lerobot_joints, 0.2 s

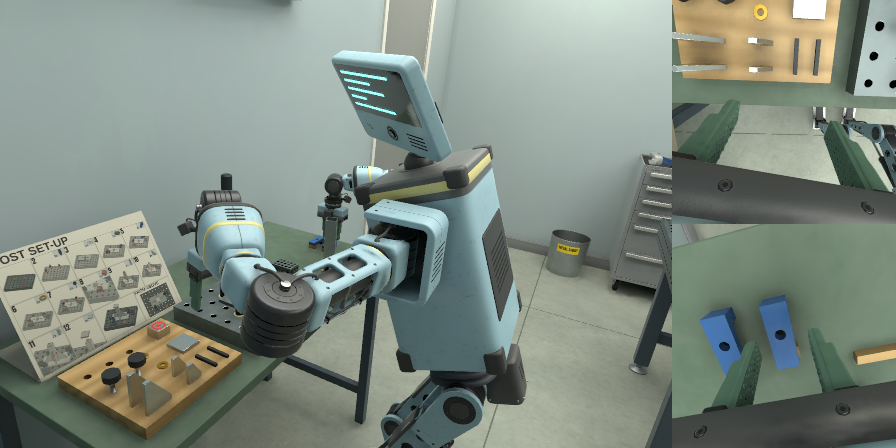R joints 95 61 -86 82 84 -80 113, 519 -450 29, -1 0 -100, -100 3 1, 45. L joints 110 85 -76 125 94 -94 28, 378 400 208, 14 -3 -99, -22 -97 0, 80. Torso joints 455. Base. Camera -216 1086 719, 40 -85 -35, -89 -45 6
{"right_j1.pos": 95.4, "right_j2.pos": 61.1, "right_j3.pos": -86.2, "right_j4.pos": 81.7, "right_j5.pos": 84.1, "right_j6.pos": -80.0, "right_j7.pos": 112.7, "right_grip.pos": 41, "left_j1.pos": 110.4, "left_j2.pos": 85.2, "left_j3.pos": -76.1, "left_j4.pos": 125.5, "left_j5.pos": 94.2, "left_j6.pos": -94.2, "left_j7.pos": 27.5, "left_grip.pos": 73, "t1.pos": 455.3, "forward.pos": 0.0, "left.pos": 0.0, "turn_left.pos": 0.0}

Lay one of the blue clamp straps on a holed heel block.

{"right_j1.pos": 95.1, "right_j2.pos": 61.3, "right_j3.pos": -86.0, "right_j4.pos": 81.7, "right_j5.pos": 84.2, "right_j6.pos": -79.4, "right_j7.pos": 113.1, "right_grip.pos": 38, "left_j1.pos": 110.4, "left_j2.pos": 85.1, "left_j3.pos": -76.0, "left_j4.pos": 125.3, "left_j5.pos": 94.0, "left_j6.pos": -94.7, "left_j7.pos": 27.7, "left_grip.pos": 73, "t1.pos": 455.4, "forward.pos": 0.0, "left.pos": 0.0, "turn_left.pos": 0.0}
